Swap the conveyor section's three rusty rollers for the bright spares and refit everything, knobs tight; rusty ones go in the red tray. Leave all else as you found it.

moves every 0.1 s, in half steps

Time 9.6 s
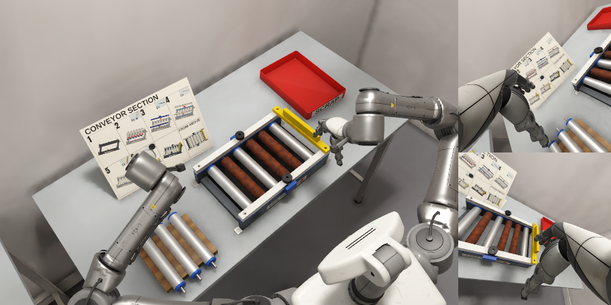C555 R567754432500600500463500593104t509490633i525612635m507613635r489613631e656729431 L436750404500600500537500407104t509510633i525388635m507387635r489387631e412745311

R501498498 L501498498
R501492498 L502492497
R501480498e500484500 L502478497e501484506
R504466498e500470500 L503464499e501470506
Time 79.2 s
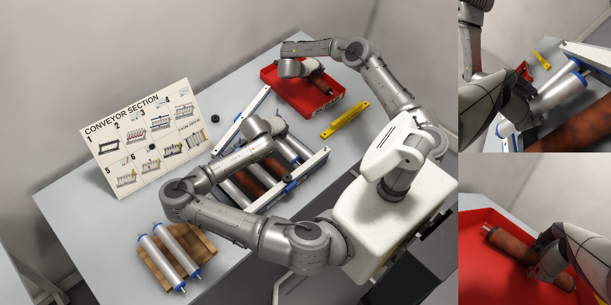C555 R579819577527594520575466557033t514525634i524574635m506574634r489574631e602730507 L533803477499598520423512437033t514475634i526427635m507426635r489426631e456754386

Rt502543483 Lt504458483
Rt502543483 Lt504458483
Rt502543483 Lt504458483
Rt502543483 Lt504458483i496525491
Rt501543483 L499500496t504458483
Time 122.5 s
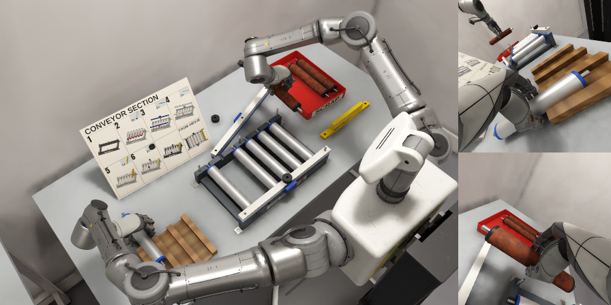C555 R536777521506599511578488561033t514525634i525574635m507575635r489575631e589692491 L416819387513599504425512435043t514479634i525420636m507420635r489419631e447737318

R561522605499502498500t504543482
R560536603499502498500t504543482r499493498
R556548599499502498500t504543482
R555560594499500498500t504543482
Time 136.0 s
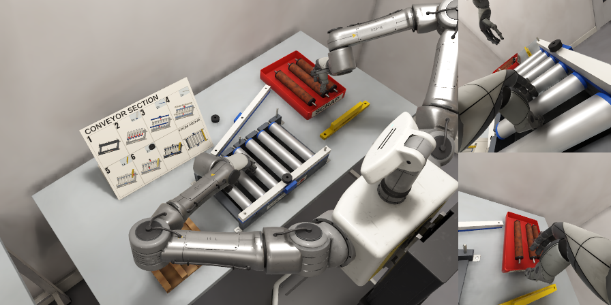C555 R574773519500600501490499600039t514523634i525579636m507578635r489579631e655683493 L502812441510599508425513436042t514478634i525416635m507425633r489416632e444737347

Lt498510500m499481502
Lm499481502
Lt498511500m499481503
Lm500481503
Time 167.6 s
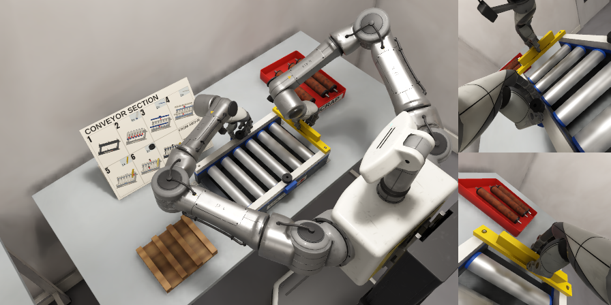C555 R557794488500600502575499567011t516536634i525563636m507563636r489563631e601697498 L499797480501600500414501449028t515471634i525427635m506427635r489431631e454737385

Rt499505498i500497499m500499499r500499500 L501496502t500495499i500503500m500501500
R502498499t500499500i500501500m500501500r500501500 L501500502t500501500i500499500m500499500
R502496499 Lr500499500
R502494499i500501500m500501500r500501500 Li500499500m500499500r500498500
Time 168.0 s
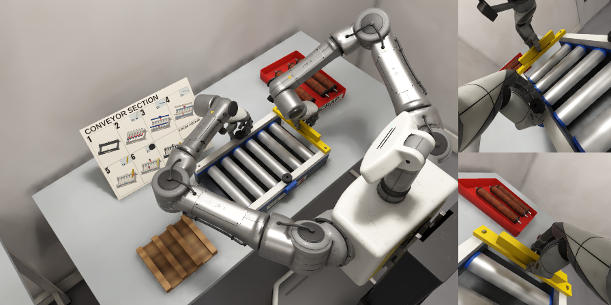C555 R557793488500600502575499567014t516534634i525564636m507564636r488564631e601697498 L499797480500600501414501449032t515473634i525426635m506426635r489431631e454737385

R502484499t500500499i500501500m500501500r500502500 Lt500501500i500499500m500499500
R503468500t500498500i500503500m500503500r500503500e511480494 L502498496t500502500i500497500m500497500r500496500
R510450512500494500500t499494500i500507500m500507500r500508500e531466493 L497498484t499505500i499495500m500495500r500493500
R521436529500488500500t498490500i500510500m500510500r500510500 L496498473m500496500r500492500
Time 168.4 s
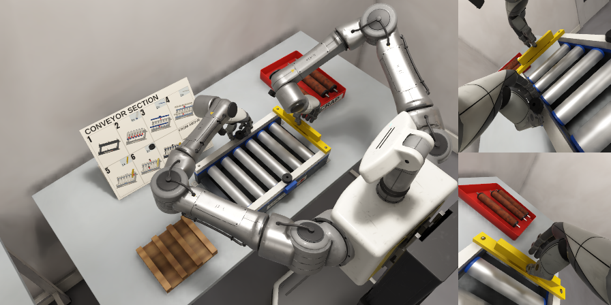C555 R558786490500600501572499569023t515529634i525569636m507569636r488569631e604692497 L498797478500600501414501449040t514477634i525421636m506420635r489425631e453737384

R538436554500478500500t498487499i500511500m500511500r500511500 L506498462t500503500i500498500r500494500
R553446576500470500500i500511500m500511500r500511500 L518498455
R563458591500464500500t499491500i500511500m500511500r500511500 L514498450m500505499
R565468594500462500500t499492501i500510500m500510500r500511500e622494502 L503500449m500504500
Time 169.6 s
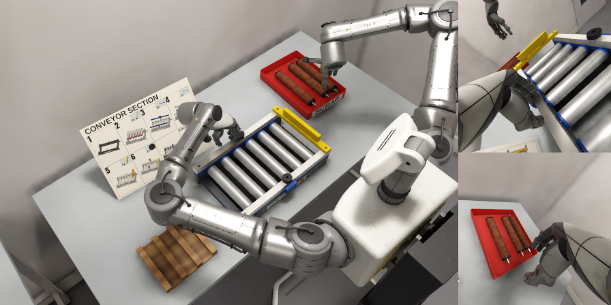C555 R580771524500600500534500594058t512513634i525588636m507588636r488589631e652688496 L486797473502600501414502450037t514478634i525421635m507428633r488423631e450737376

L493506549m499488503
R503498500 L506504546m499490502
R503496497 L523500538i500494501m499499500
L538500526500500503500i500492501m500503500
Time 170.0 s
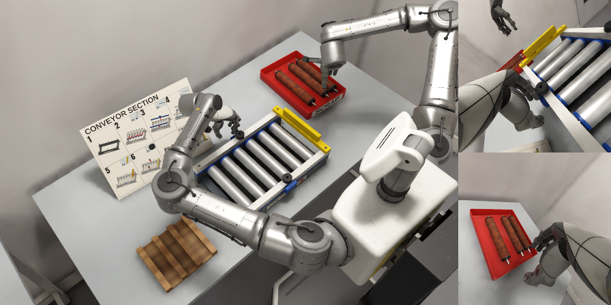C555 R580771524500600500534500594058t512513634i525588636m507588636r488589631e652688496 L488797483501600500414501449039t514477634i524427635m506418636r489421631e453739385

L547498504i501490501e508490517
L547498482i501491501
L540498463
L531498452
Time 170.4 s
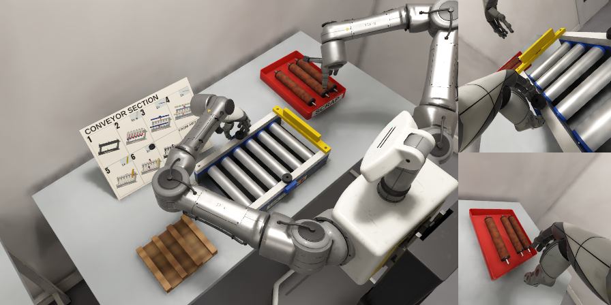C555 R580771524500600500534500594058t512513634i525588636m507588636r488589631e652688496 L497797479500600500414500449044t514477634i525416636m506420636r489421631e453737385

L525498452i501502500
L522502451i500504500m501503499
L514500450m501505498
L503500449i500503500m500504499
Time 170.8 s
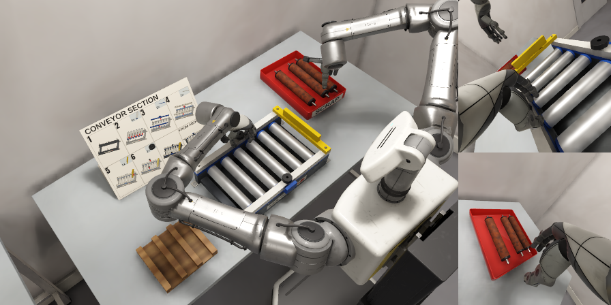C555 R580771524500600500534500594058t512513634i525588636m507588636r488589631e652688496 L501797470500600500414500450041t514478634i525419636m507421635r488415632e450736378

L481500457m500501500r501506499
L463500470m500499500r501508499e492498473
L454500494m500499500r500509499e497498493
L452500513
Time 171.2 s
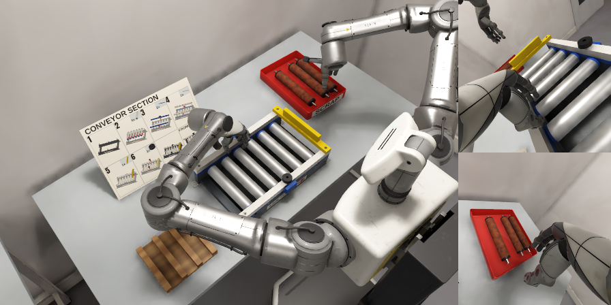C555 R580771524500600500534500594058t512513634i525588636m507588636r488589631e652688496 L494797465501600500413501450041t514477634i525420636m507421635r491423631e448735372

L458500531r498504499
L470502539r498499500
L473500547r499497500
L479504550m499491502r500497501
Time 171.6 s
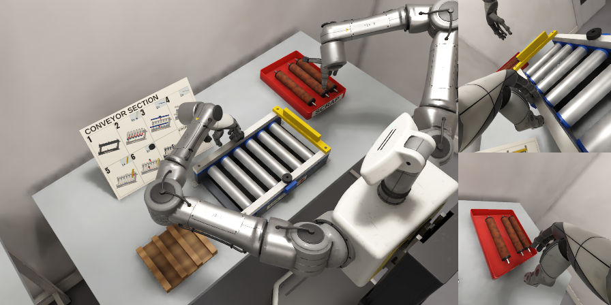C555 R580771524500600500534500594058t512513634i525588636m507588636r488589631e651688497 L487797473502600501413502450038t514477634i525420636m507426634r488423631e450737376

L490506549m498490503r500497501
L503506546m498492502
L524500540i500494500m499499500
L540498527i500492500m501502499e518498535
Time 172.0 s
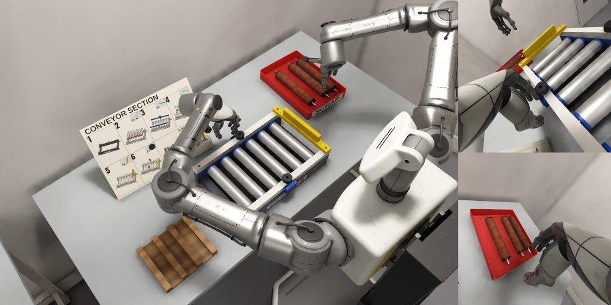C555 R580771524500600500534500594058t512513634i525588636m507588636r488589631e652688496 L488798483501600500414501449039t514477634i524427635m506418636r488421632e454739385

L547498504i500491501e508490517
L547498482i501492501
L540500463i502495501
L529498453
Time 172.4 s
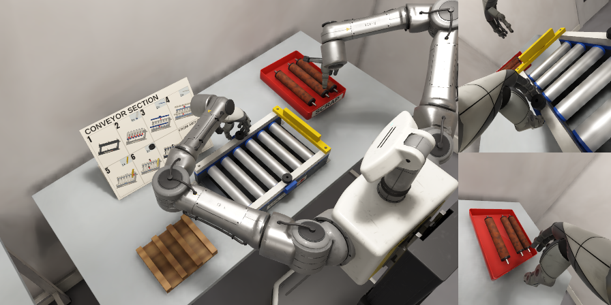C555 R580771524500600500534500594058t512513634i525588636m507588636r488589631e652688496 L497798479500600500414500449044t514477634i525416636m507420635r488421632e453737385

L525498452i501502500
L524500453i500504500m500503500
L514500450m500506499
L503500449i499503500
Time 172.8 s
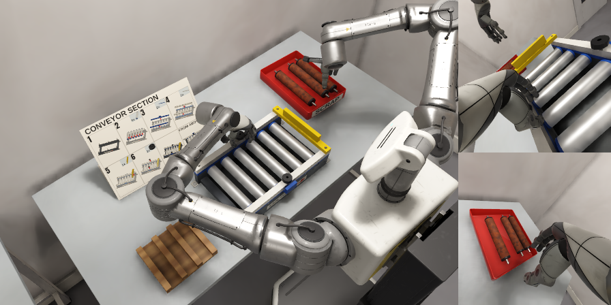C555 R580771524500600500534500594058t512513634i525588636m507588636r488589631e652688496 L501798470500600500414500449041t514477634i525420636m506421635r488415632e450736378

L481500457m500501500r501506499e488494466
L463498470m500499500r501508498
L453498492r500509498
L452500513r499509498
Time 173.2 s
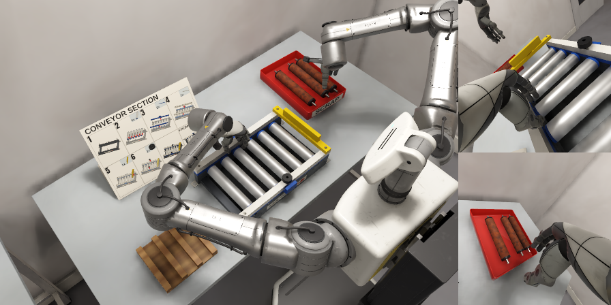C555 R580771524500600500534500594058t512513634i525588636m507588636r488589631e652688496 L495798465501600500413500450041t514477634i525421636m506421635r491420631e448735372

L458500531r499504500
L470500539r499499501
L472500548m499497501r499497501
L479506550m499493502r499497501
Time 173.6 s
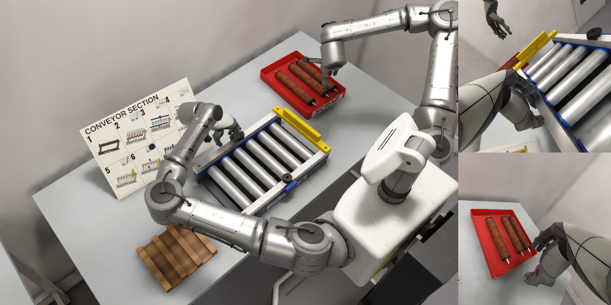C555 R580771524500600500534500594058t512513634i525588636m507588636r488589631e651688497 L487797473502600501413502450038t514477634i525421636m507425634r489423631e450737377

L490506549m498493503
L503506546m498495502r500498500e523500551
L523500538i501494500m499499500
L538498526i501492500m501501499
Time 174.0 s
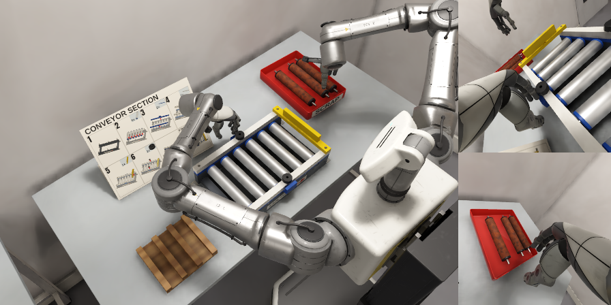C555 R580771524500600500534500594058t512513634i525588636m507588636r488589631e652687497 L487798482501600500414501449039t514477634i524426635m506419636r488420631e454738386

L547498504
L547498482i502492501
L540498463m500501500
L530498458
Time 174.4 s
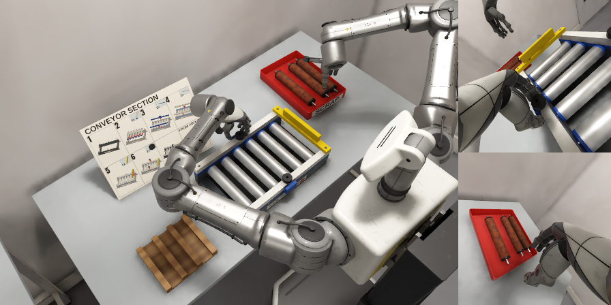C555 R580771524500600500534500594058t512513634i525588636m507588636r488589631e652687497 L497798479500600500414500449043t514477634i526416636m507420635r488420631e453737385

L519500479i500502500
L511500507i499504500
L507500515i499504500m500503500
Lm500501500
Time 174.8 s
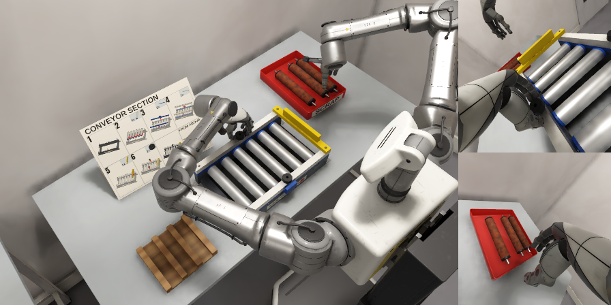C555 R580771524500600500534500594058t512513634i525588636m507588636r488589631e652687497 L499798480501600500414500449041t514477634i525420636m506421635r488420631e454737386

hold
hold
L500498497
hold
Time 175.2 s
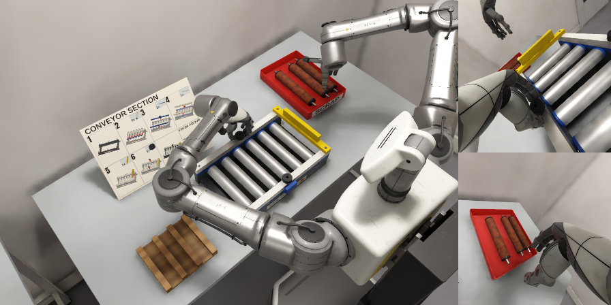C555 R580771524500600500534500594058t512513634i525588636m507588636r488589631e652687497 L499798480500600500414500449041t514477634i525421636m506421635r488420631e454737386

hold
hold
hold
R499496496
hold
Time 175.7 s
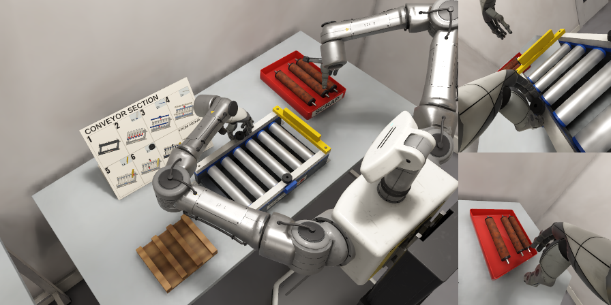C555 R580771524500600500534500594058t512513634i525588636m507588636r488589631e652687497 L499798480500600500414500449041t514477634i525421636m506421635r488420631e454737386

hold
hold
L496498485
L495498471
L504498461e487492474
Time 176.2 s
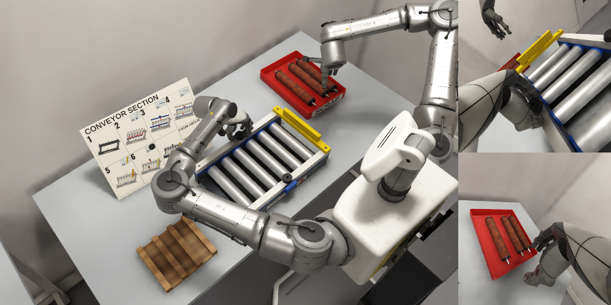C555 R580771524500600500534500594058t512513634i525588636m507588636r488589631e652687497 L498798478500600500414500449041t514477634i525421636m506419636r488420631e453737383

L515500455e486492473
L513500449e488494466
L503500449m500503499
L481500457m500501500r501506500
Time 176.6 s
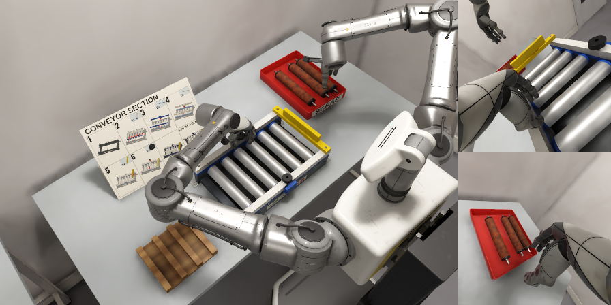C555 R580771524500600500534500594058t512513634i525588636m507588636r488589631e652687496 L501798469500600500414500450041t514477634i525421636m507421635r488415632e450735376

L463500470r501508499
L453498492m500499500r500509499
L450498512r499509499
L459498533
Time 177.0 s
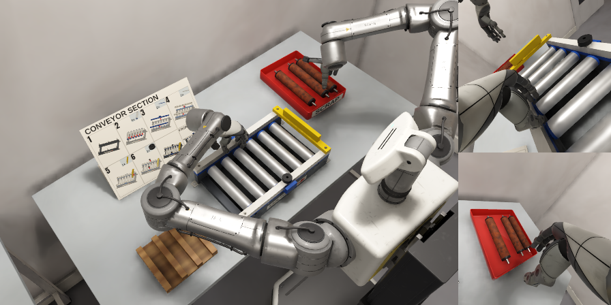C555 R580771524500600500534500594058t512513634i525588636m507588636r488589631e652687497 L492798466501600500413501450041t514477634i525421636m507421635r490423631e448736372

L471500541r499500500
L473500547m499497501r499497500e514506540
L478508549m498495502r499497500e516504546
L489508550m498492503r500497501
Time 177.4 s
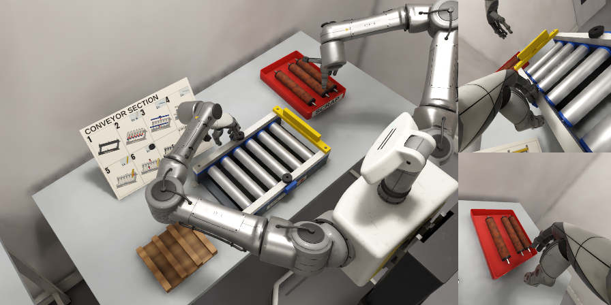C555 R580771524500600500534500594058t512513634i525588636m507588636r488589631e651688497 L486797475502600501413502450038t514477634i525423635m508424634r488422631e451737379

L503506546m498494502
L524498540i500494501m500499500r500499500
L540498527i501492501m501502499
L556498509i501492501
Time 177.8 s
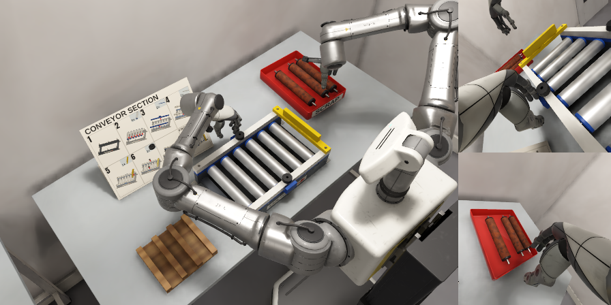C555 R580771524500600500534500594058t512513634i525588636m507588636r488589631e652688496 L488798483501600500414501449040t514477634i524424635m506419636r489421631e454738387

L561498492i501494500
L546498481
R499498496 L524498476i500501500e497494493
L509498482i500503500e495494494
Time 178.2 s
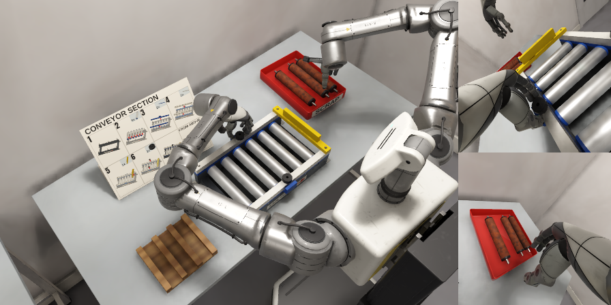C555 R580771524500600500534500594058t512513634i525588636m507588636r488589631e652688496 L499798481500600500414500449042t514477634i525418635m507421635r488420631e454737387

L504498492
hold
hold
hold
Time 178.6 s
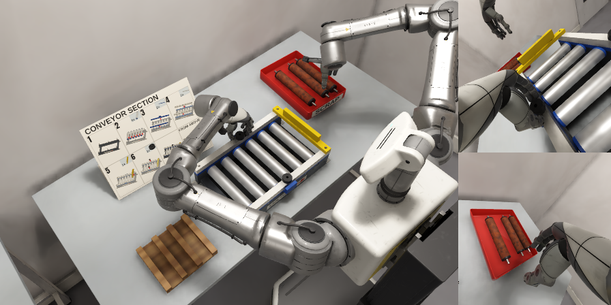C555 R580771524500600500534500594058t512513634i525588636m507588636r488589631e652688496 L499798480500600500414500449041t514477634i525421635m507421635r488420631e454736386

hold
L500498497500488500500
L500500497500474500500
L499500496501452502500
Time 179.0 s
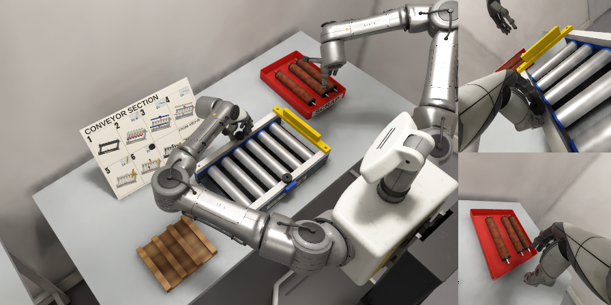C555 R580771524500600500534500594058t512513634i525588636m507588636r488589631e652688496 L499799480500600500421500438041t514477634i525421635m507421635r488420631e453735384

L499498496501434502500
L500496497500424500500
L502498496502418499500
L503500497503416500500
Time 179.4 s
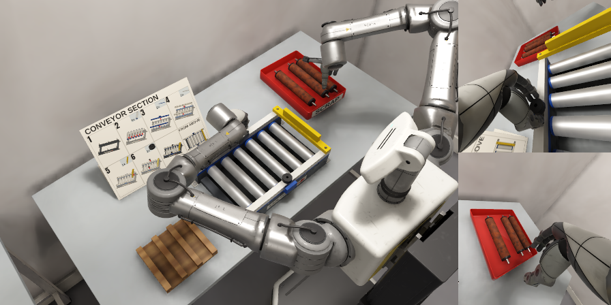C555 R580771524500600500534500594058t512513634i525588636m507588636r488589631e652688496 L499798480500600499467499406041t514477634i525421635m507421635r488420631e451731379

L503500497503414500500
L502498499503412500500
L502498499503412500500
L502498499501414502500
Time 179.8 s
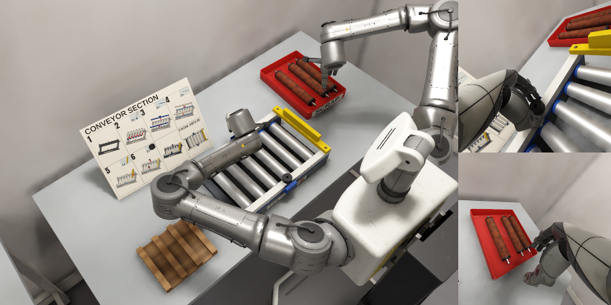C555 R580771524500600500534500594058t512513634i525588636m507588636r488589631e652688496 L499798480501600500530500405041t514477634i525421635m507421635r488420631e452740382

L502498499500422503500
L502498499500440503500
L502498499500462503500e519504533
L500498497500480503500
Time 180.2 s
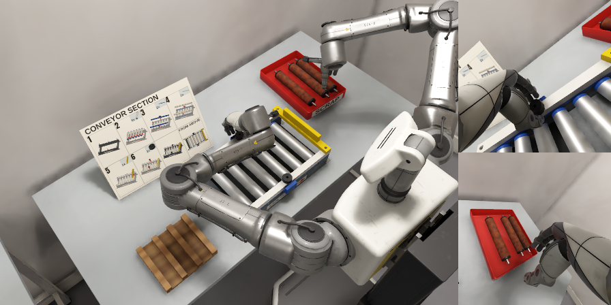C555 R580771524500600500534500594058t512513634i525588636m507588636r488589631e652688496 L499798480500600501564500423041t514477634i525421635m507421635r488420631e457743391

hold
hold
hold
Lt500499500i500502500m500501500r500501500
Lt501496500i500505500m500504500r500504500
